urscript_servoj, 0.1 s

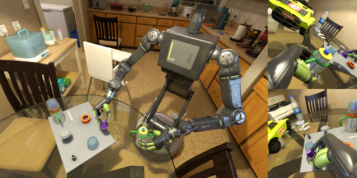R joints 22 31 -30 98 16 -44 91, 594 -160 108, 44 66 -61, 83 -56 -1, 9, tips 15 29 124, 16 61 125, 6 44 68, -9 40 59, -21 40 54. L joints 18 34 -48 98 8 -17 103, 504 45 59, 24 -88 -42, -97 -26 -1, 53, tips 16 -13 124, 21 -81 126, 5 -81 126, -12 -78 122, -28 -76 109. Torso joints 423. Base. Camera 855 182 693, -65 -42 -64, -60 80 8
servoj([0.3863, 0.5492, -0.5258, 1.7190, 0.2764, -0.7687, 1.5901]) # right
rq_move(232) # right
set_thumb([0.015, 0.029, 0.124]) # right
set_index([0.016, 0.061, 0.125]) # right
set_middle([0.006, 0.044, 0.068]) # right
set_ring([-0.009, 0.040, 0.059]) # right
set_little([-0.021, 0.040, 0.054]) # right
servoj([0.3074, 0.5981, -0.8318, 1.7090, 0.1479, -0.2897, 1.8016]) # left
rq_move(114) # left
set_thumb([0.016, -0.013, 0.124]) # left
set_index([0.021, -0.081, 0.126]) # left
set_middle([0.005, -0.081, 0.126]) # left
set_ring([-0.012, -0.078, 0.122]) # left
set_little([-0.028, -0.076, 0.109]) # left
set_torso([0.423])
set_base([0.000, 0.000, 0.0000])

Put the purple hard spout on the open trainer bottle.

servoj([0.4248, 0.5450, -0.5516, 1.8197, 0.3214, -0.8669, 1.5679]) # right
rq_move(255) # right
set_thumb([0.016, 0.045, 0.119]) # right
set_index([0.018, 0.045, 0.120]) # right
set_middle([0.006, 0.044, 0.065]) # right
set_ring([-0.009, 0.041, 0.057]) # right
set_little([-0.021, 0.041, 0.052]) # right
servoj([0.3077, 0.5957, -0.8347, 1.7031, 0.1488, -0.2880, 1.8012]) # left
rq_move(154) # left
set_thumb([0.014, -0.039, 0.119]) # left
set_index([0.020, -0.066, 0.124]) # left
set_middle([0.005, -0.073, 0.124]) # left
set_ring([-0.012, -0.074, 0.121]) # left
set_little([-0.028, -0.077, 0.109]) # left
set_base([0.000, 0.000, -0.0001])
